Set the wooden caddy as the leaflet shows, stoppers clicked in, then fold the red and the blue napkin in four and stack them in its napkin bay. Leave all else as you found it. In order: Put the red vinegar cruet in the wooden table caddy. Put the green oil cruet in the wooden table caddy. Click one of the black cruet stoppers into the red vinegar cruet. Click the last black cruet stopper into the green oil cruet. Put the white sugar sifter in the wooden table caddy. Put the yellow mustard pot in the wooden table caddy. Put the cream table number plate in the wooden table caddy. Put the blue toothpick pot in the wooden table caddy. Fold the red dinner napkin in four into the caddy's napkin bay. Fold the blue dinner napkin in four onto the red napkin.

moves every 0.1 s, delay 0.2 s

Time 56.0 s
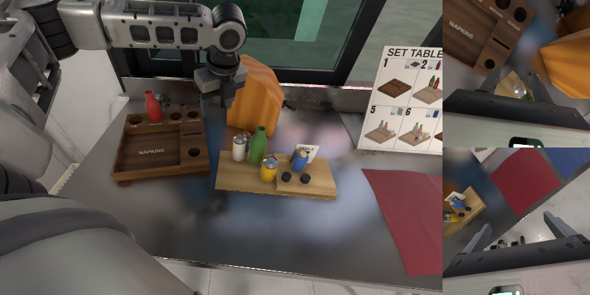C547 R593554264524590537584500446110e615510181 L499578354490597520587499550062e433519332 E532547

L549501475493495497500e541499504
L545501477494495497500
L528500486
L509500496
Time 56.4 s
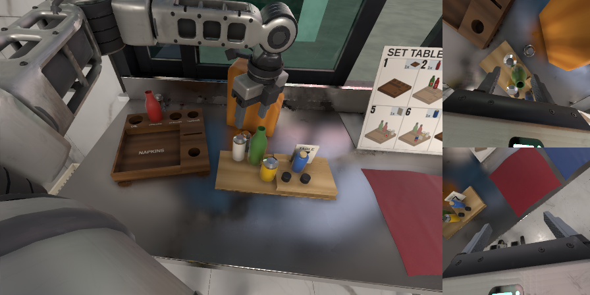C547 R593554264523590537584500446110e615510181 L520577343493599509583500556065e452518334 E532547

L500500500500500499500
hold
hold
hold
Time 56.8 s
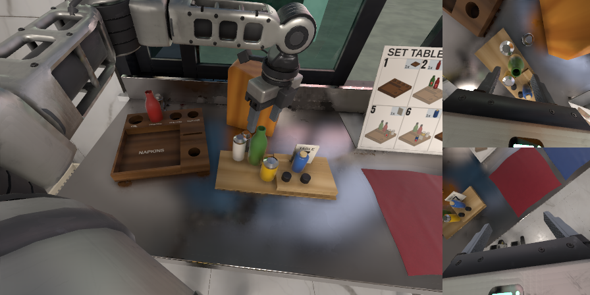C547 R593554264524590537584500446110e615510181 L522578342494599509583500556065e454519334 E532547

hold
L500518500
L500535500
L500543500
L501540500
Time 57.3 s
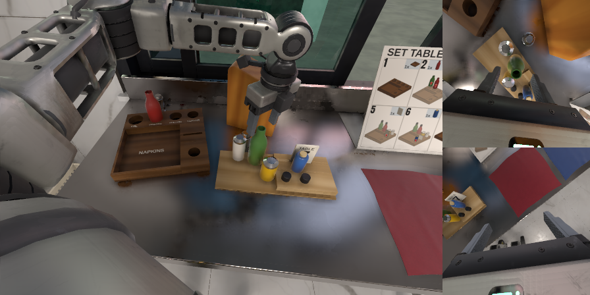C547 R593554264523590537584500446110e615510181 L522585342494599508583500556065e454522334 E532547

L501529499
L500516500
L500506500
hold
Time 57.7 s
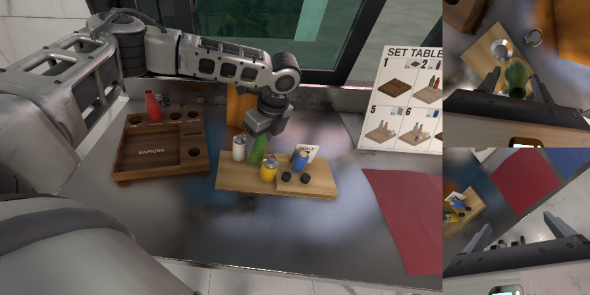C547 R593554264523590537584500446110e615510181 L523598342494599509583500556065e455529334 E532547

L500500500
L500500500500500500478
hold
hold
hold
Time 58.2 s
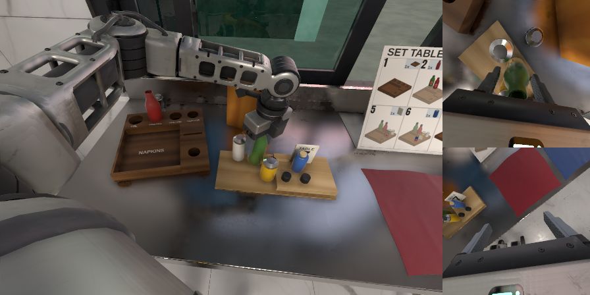C547 R593554264523590537584500446110e615510181 L523598342494599509583500556046e455529334 E532547

L499487500e499492501
L499465500500500500495e496481500
L496450500e492474499
L489447500
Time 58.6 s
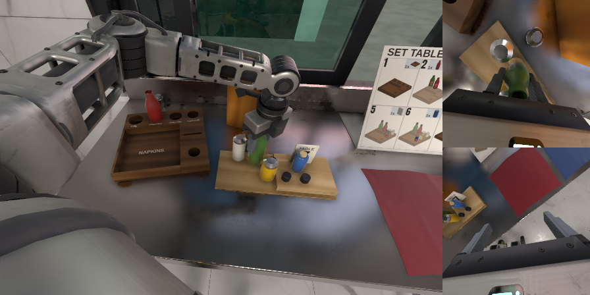C547 R593554264524590537584500446110e615510181 L522595342494599509583500556046e454526334 E532547

L478451500499499500500
L467459501499498500500
L457472502500497500500
L450483502500495500500
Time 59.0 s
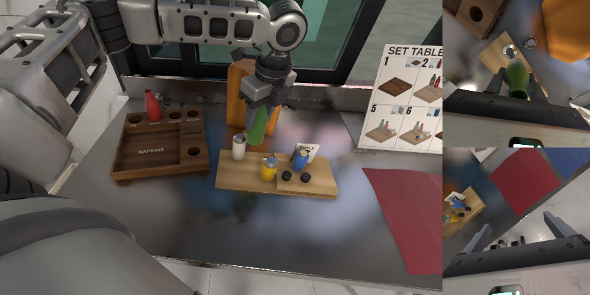C547 R593553264523590537584500446110e615510181 L516572342495600508582500557046e444516333 E532547

L447492502500495501500e450499488
L446498503500495501500
L446500505500496500500
L446501508500496500500
